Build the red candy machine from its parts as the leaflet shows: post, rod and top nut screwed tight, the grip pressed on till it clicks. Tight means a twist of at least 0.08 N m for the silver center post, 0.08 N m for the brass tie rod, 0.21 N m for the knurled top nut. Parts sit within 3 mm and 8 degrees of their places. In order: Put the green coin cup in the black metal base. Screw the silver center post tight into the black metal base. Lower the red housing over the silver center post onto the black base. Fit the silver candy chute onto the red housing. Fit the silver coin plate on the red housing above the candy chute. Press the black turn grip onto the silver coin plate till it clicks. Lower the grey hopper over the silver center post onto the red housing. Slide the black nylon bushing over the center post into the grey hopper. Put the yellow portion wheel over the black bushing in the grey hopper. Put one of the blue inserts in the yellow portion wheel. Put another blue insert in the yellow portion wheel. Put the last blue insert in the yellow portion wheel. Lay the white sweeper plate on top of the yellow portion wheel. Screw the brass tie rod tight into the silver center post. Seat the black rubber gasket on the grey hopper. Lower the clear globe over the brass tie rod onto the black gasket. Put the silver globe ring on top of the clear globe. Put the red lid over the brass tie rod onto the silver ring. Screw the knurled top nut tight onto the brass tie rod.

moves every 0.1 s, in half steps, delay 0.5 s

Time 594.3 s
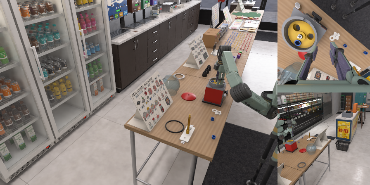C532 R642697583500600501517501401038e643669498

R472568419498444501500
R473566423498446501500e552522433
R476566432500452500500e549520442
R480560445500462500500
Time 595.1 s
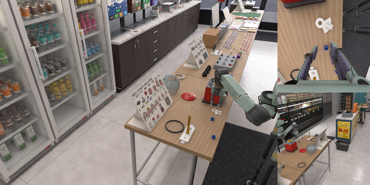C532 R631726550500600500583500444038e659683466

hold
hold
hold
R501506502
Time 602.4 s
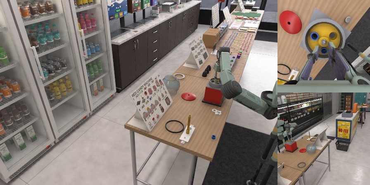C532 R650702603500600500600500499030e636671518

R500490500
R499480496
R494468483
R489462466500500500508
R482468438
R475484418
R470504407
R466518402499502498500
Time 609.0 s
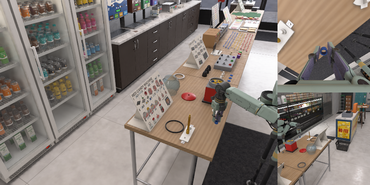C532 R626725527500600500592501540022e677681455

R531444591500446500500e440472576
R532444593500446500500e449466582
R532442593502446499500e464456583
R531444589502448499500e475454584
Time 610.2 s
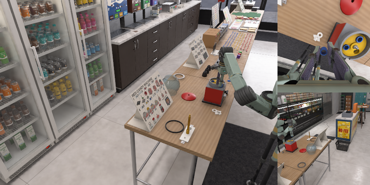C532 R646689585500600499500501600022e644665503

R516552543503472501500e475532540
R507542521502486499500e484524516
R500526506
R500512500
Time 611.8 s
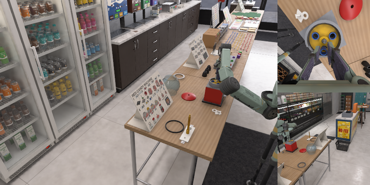C532 R655699610500600500452500588022e637670527

R500508500
hold
R500502500499500498500
R500502500
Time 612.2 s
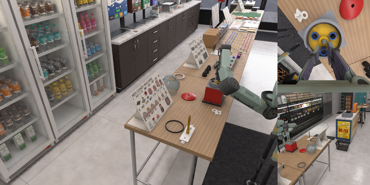C532 R655701610500600500452500588022e636670527

hold
hold
hold
R500502500500500500510
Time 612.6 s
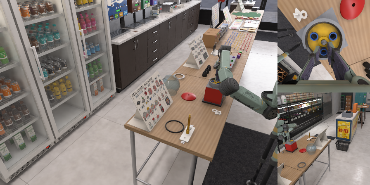C532 R655702610500600500452500588022e636671527

R500502500500500500508
hold
hold
hold
hold
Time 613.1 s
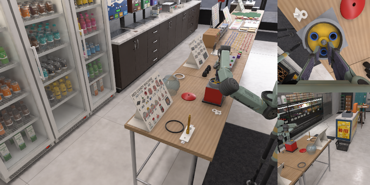C532 R655702610500600500452500588024e636671527

hold
hold
R500492500
R499480498
R493462485500510500500
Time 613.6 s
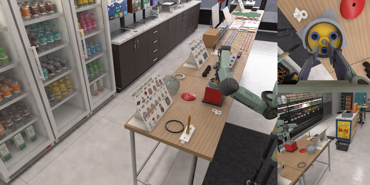C532 R655702610500600500452500588030e636671527

R486450471500522500493
R479446448500538500500
R477448428500554500500e497508453
R480460412500562500500e511496429
R488476409498564501500e522488413
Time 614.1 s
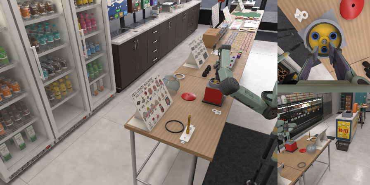C532 R654697608500600500456500590030e637670527

R493510414498566501500e513510416
R494542424498566501500e496540428
R491570434498564501500e487562433
R488584437498564501500e497558425
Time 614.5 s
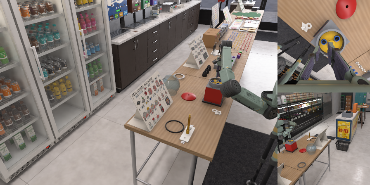C532 R650687593500600501493499600023e637670517

R489588439500564500500e515544417
R489590440499564498500e529534413
R492590448499560498500e535526419
R491592459500552500500e537520431
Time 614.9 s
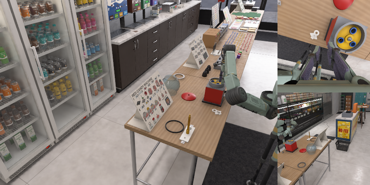C532 R648695579500600501534500594023e638677500

R494590475500536500500e521528453
R498584486500522500500
R501560496
R500534500
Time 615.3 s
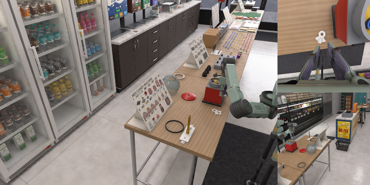C532 R646717566500600500575500566023e643685482

R500514500
R500504500
hold
R500500500
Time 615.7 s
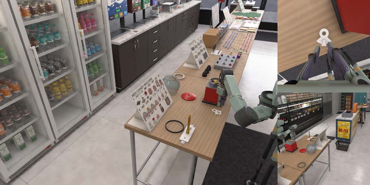C532 R646731563500600500584500555023e645692475

hold
hold
R500508500
R501518502
R501534502
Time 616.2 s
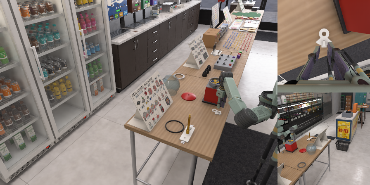C532 R646733563500600500584500555023e645693475

R501544502498502501500
R500546500
R500538500
R500524500
R500512500
R500506500
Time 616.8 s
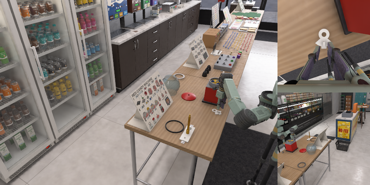C532 R646738563500600500584500555023e644695475

R500502500
hold
R500498500500500500477
hold
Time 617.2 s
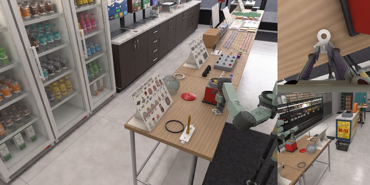C532 R646745563500600499584500554023e643698474

R500500500
hold
hold
hold
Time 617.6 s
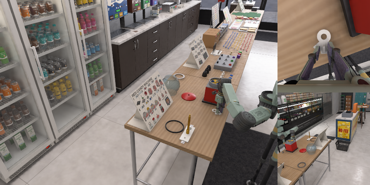C532 R646745563500600500584500554023e643698474

hold
hold
hold
hold
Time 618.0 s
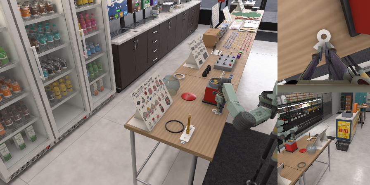C532 R646745563500600499584500554007e643698474

R500492500
R500480500
R501456502
R500434506
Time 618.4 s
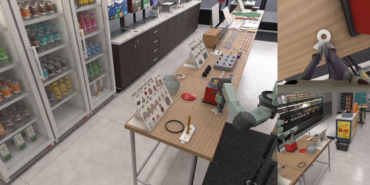C532 R646745563500600499584500554007e643698474

R500412513500498500500
R502400518500494500500
R503394522500486500500
R502392525500478500500
R505394530500474500500
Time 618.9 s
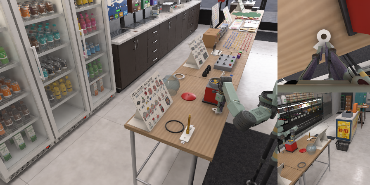C532 R646739564500600500584500554007e644694476

R510396539500470500500
R516402549500468500500e505438561
R521408558500468500500e491454576
R524426568500470500500e480470588
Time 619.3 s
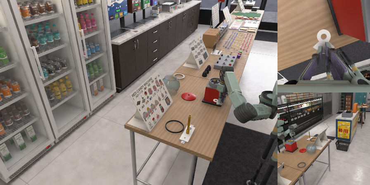C532 R646718567500600500580500560007e645680482

R529446577500474500500e480476593
R532478586500480500500e478486595
R532504593500486500500e478496593
R526526580e475512579
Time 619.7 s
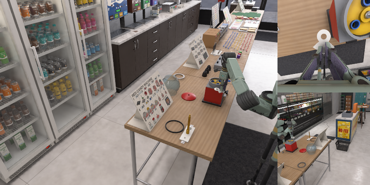C532 R649694578500600500563500577007e647667494

R520532561e468530565
R511530534e474530536
R504522513e485518513
R501512502
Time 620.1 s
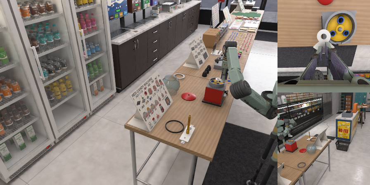C532 R654687592500600499552501585007e642664514

hold
hold
hold
hold
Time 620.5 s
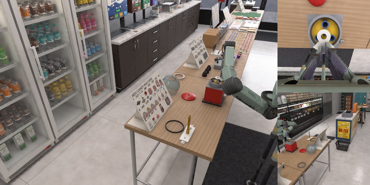C532 R658693603500600499550501586007e638668523

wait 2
R502506499
R502512499502500499500
R500518500
R500520500
R500518500
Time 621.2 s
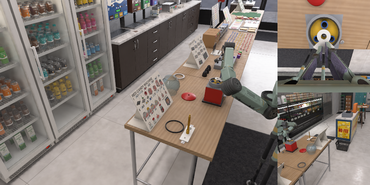C532 R658694603500600500550500586007e638668523

R500514500
R500510500
R500506500
hold
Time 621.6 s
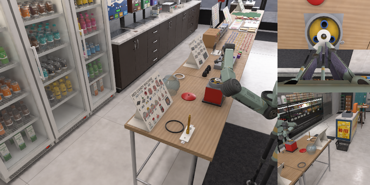C532 R658698603500600500550499586007e637670522

hold
R501504497
hold
R504500499
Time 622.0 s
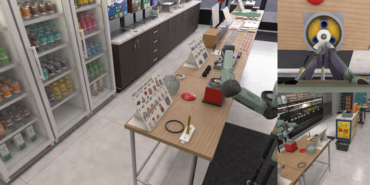C532 R658699603500600501550499586007e636671521

R504500501
R503500501
R501500502
hold
R498500501500500500500
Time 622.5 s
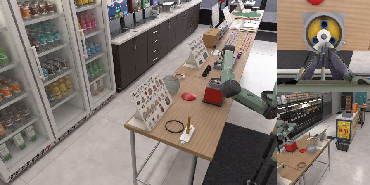C532 R658700603500600501550499586007e636671521

R497500499
R497500497
R499500496
R501500497
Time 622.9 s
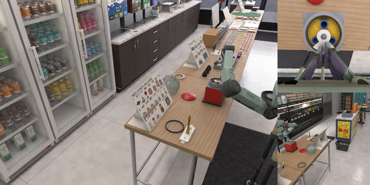C532 R658700603500600500550500586007e636671522

R503498497
R504498499
hold
R502500499
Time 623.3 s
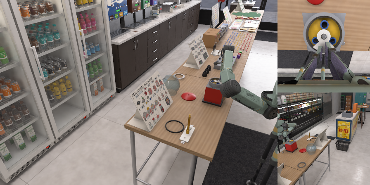C532 R658700603500600501550499586007e636671521

R500500500
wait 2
R500502500
R500504500
R500504500
R500504500
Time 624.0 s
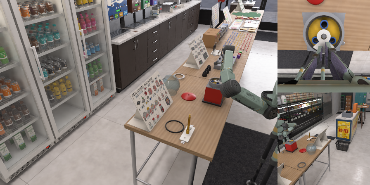C532 R658700603500600501550499586007e636671521

hold
hold
hold
R500500500500500500513
hold
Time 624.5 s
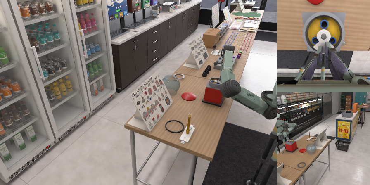C532 R658700603500600501550500586007e636671521

hold
hold
hold
hold
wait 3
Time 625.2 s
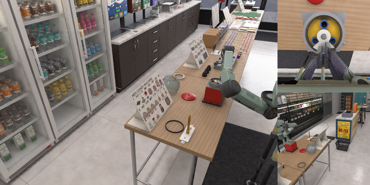C532 R658700603500600500550500586009e636671521

hold
R500490500
R499478498
R492464488
R479456475500500500516
R460464454
R442482437
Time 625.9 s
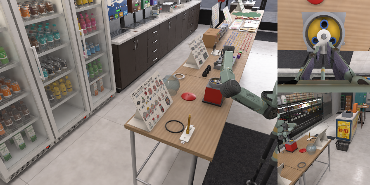C532 R658700603500600501550500587020e636671521

R431498423500504500500
R428504420500508500500e503528425
R428506420498514501500e517512421
R427506416498518501500e527504422
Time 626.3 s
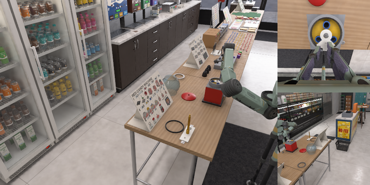C532 R655693600500600501550499586022e637669517

R427506418498520501500e529502428
R427506418498520501500e532502435
R428506420498522501500e532500441
R427506418499522503500e531502448
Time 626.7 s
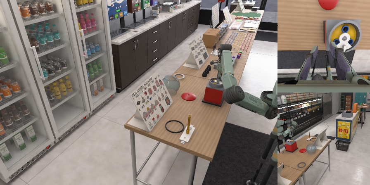C532 R639692581500600501555499583036e638675502

R427506418501522502500e528502455
R425506417500522500500e527502460
R425506419498522501500e524500469
R427506418499522503500e519500475
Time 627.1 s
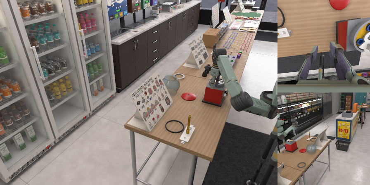C532 R625693566501600501565499576036e645675487

R427506416499522503500e517500480
R425506419498520501500e512502486
R425506419498516501500e504500494
R425506419499510503500e501500497
